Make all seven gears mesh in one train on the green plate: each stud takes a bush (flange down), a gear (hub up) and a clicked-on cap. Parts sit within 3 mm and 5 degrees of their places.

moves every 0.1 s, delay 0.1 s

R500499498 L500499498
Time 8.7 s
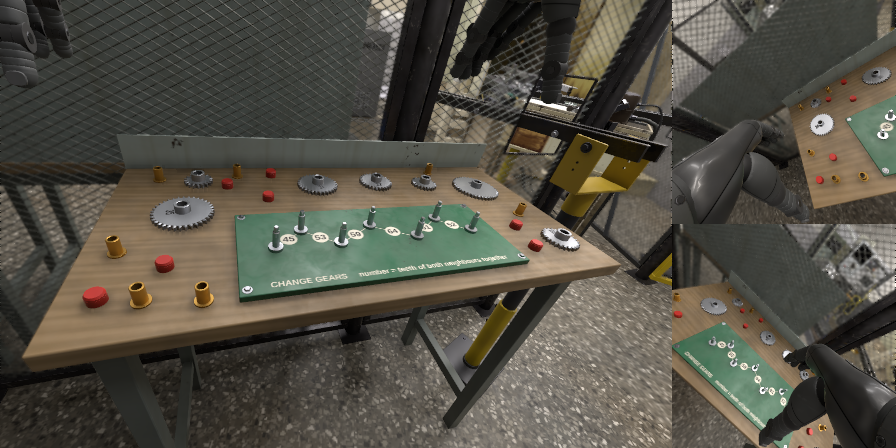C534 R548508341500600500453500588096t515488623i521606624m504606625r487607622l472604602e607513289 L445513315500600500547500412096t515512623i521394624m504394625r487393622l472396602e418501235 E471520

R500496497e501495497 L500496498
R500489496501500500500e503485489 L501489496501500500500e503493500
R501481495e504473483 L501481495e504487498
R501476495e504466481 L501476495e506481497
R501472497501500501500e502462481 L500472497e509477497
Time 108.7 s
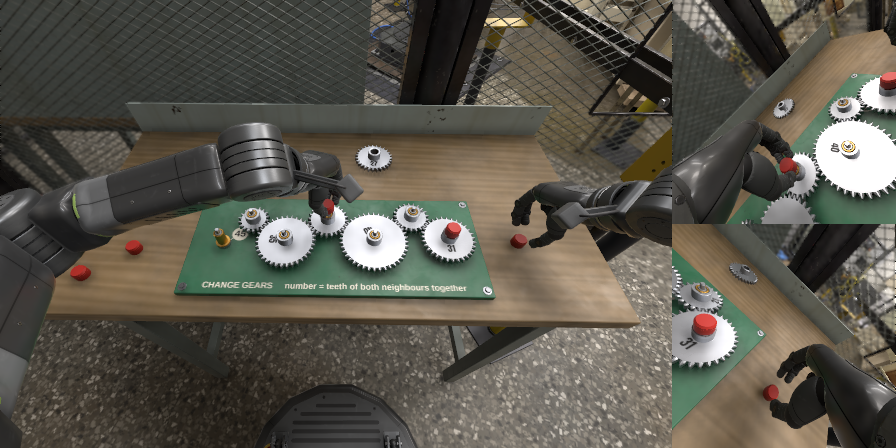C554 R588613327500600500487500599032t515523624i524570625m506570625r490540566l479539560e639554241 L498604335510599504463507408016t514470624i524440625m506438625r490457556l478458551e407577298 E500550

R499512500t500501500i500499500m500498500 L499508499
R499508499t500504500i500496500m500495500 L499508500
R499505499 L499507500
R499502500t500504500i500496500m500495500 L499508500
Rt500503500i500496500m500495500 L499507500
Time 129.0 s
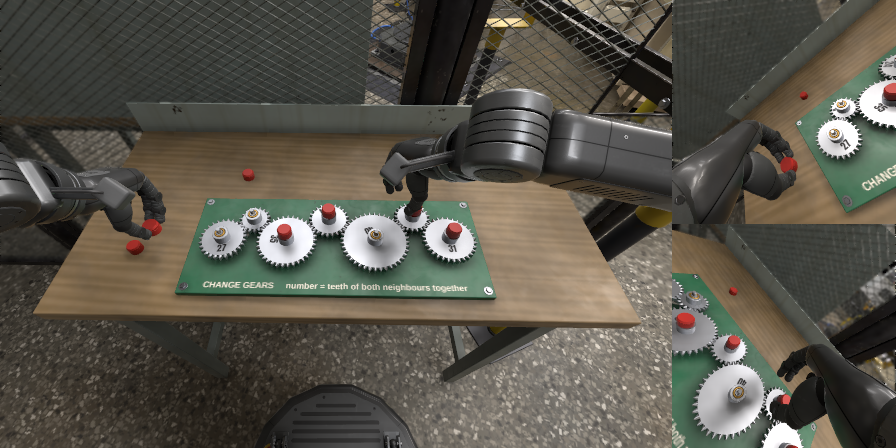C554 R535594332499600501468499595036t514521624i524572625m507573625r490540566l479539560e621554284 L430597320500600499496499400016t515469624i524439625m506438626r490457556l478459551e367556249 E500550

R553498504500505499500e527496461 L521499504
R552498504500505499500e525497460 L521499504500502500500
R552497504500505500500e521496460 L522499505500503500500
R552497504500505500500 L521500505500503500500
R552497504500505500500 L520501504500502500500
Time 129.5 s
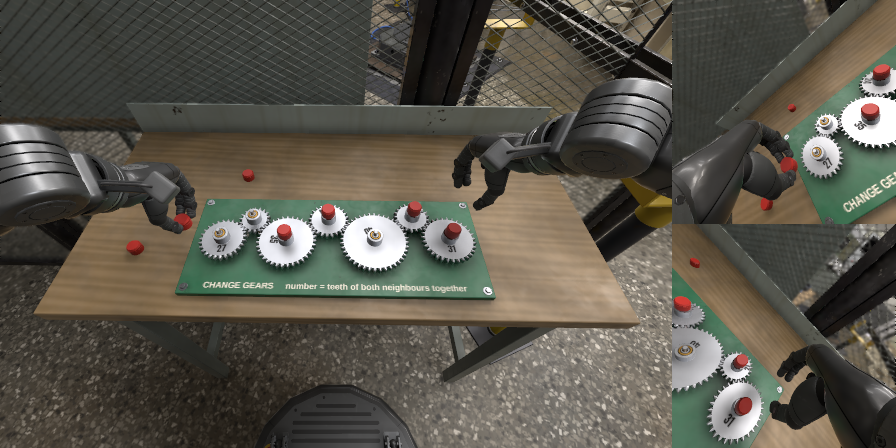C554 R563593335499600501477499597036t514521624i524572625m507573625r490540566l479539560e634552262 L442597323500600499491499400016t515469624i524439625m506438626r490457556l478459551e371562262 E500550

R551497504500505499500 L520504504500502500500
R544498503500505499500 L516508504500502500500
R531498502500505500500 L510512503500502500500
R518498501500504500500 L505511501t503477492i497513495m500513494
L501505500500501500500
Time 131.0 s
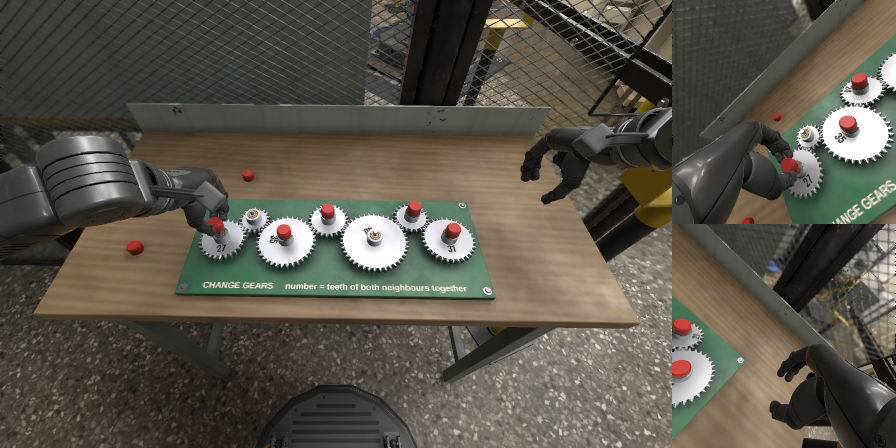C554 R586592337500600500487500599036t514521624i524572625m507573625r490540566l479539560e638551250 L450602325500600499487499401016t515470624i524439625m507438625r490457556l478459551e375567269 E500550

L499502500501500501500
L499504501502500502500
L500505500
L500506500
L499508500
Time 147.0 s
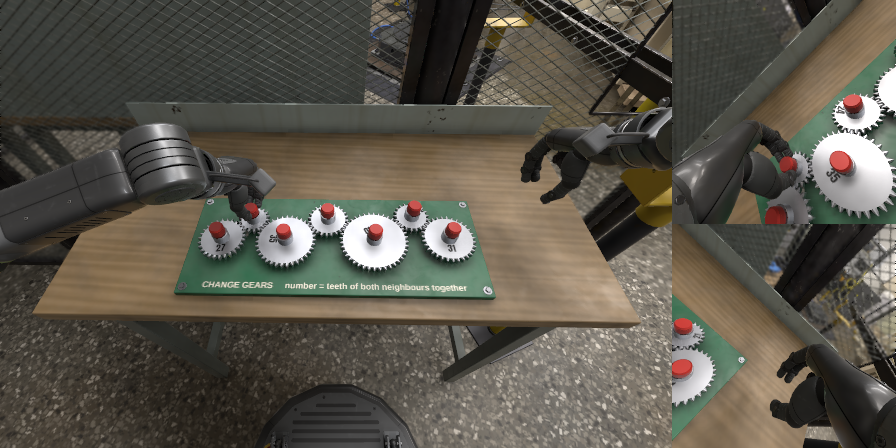C554 R586593337499600500487500599032t514523624i523571626m506571626r490541566l479539560e638551250 L463606335499600499482499402016t515469624i524438625m506437625r490457556l478458550e386572282 E500550

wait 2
L499498499t500487496i499506498m500507497
L499499499t501500500i499500500m500501500
L499497499t500501500i500499500m500499500
L499494499t500501500i500498500m500498500
L499487499t500502500i500498500m500498500
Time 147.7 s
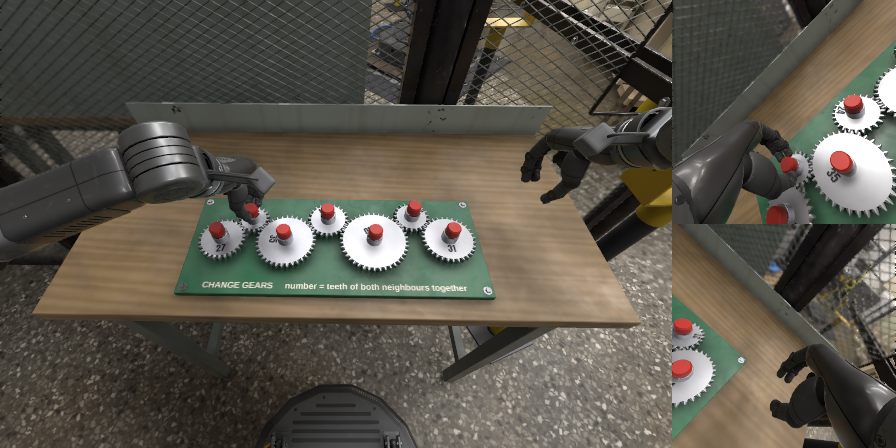C554 R586593337499600500487500599032t514523624i523571626m506571626r490541566l479539560e638551250 L463605335499600499482499402021t516471624i524435626m506435626r490457556l478458550e386571282 E500550

L496480500t500502500i500498500m500498500
L486476500500501499500t500506500i500495500m500494500r500502504l500501503
L474475500t500502500i500498500m500498500
L465479500t500506500i500495500m500495500r500502507l501502506
L462484500500501500500r500500504l500501503
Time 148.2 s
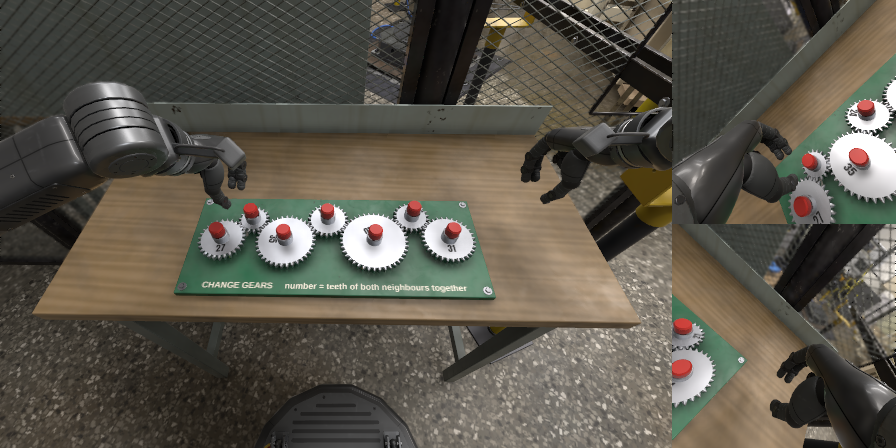C554 R586593337499600500487500599032t514523624i523571626m506571626r490541566l479539560e638551250 L455595335500600499482499402028t515475624i524432626m506431626r490459559l478459553e382567279 E500550

L461486500r500500504e479485470
L462486500501501500500m500499499r500500502l501501503e481484470
L462485501r500500502
L463486501r500500502
L469488500500501500500l500500502
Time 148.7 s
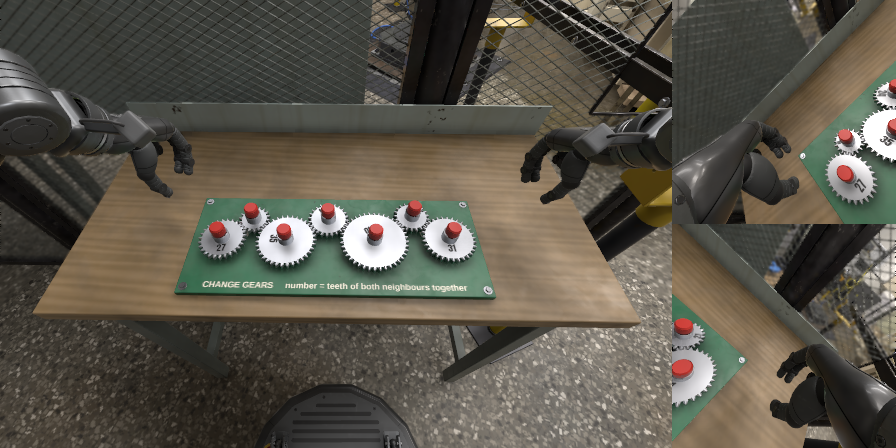C554 R586592337499600500487500599032t514523624i523571626m506571626r490541566l479539560e638551250 L432586336500600500480500402036t515479624i524428626m506428625r490459565l479461558e370558261 E500550

L477492500r500501501
L488496500
hold
hold
hold
hold
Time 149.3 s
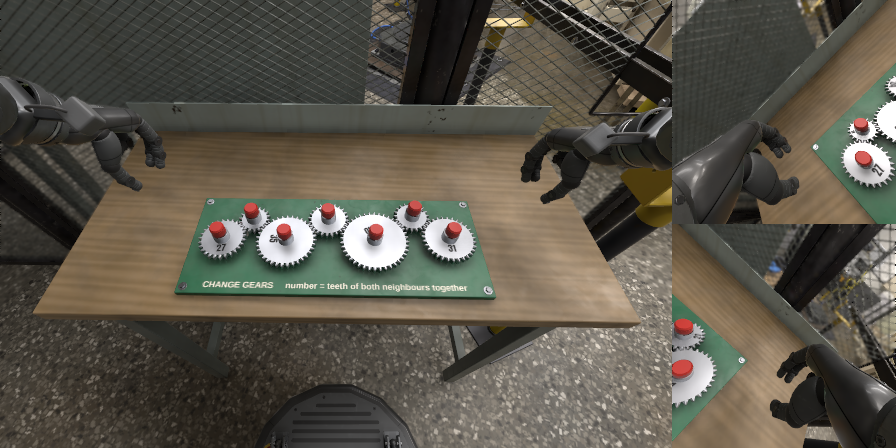C554 R586592337500600500487500599032t514523624i523571626m506571626r490541566l479539560e638551250 L426584336500600500479500402036t515479624i524428626m506428625r490460566l479461560e369556256 E500550

hold
L501499500
hold
hold
hold
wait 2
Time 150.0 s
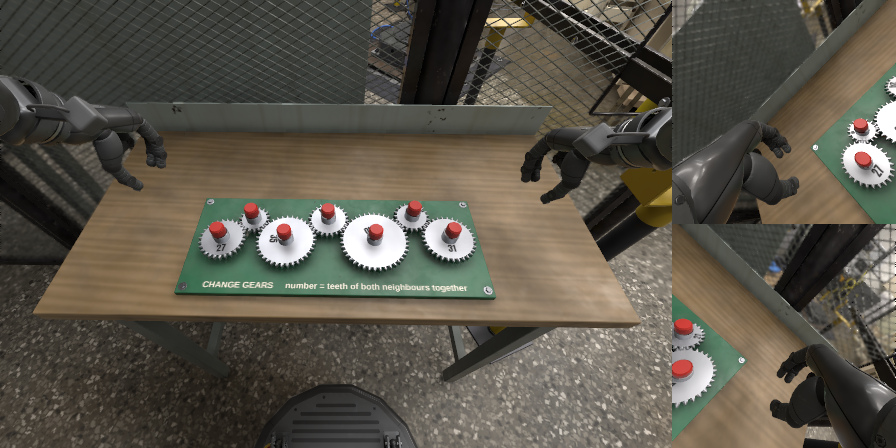C554 R586592337500600500487500599032t514523624i523571626m506571626r490541566l479539560e638551250 L426584336500600500479500402036t515479624i524428626m506428625r490460566l479461560e369556257 E500550

hold
L500500500
hold
hold
hold
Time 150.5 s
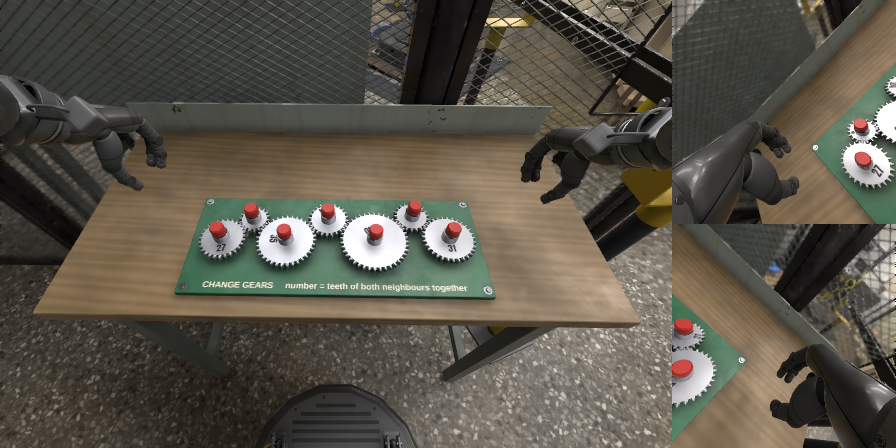C554 R586592337500600500487500599032t514523624i523571626m506571626r490541566l479539560e638551250 L426584336500600500479500402036t515479624i524428626m506428625r490460566l479461560e369556257 E500550

done
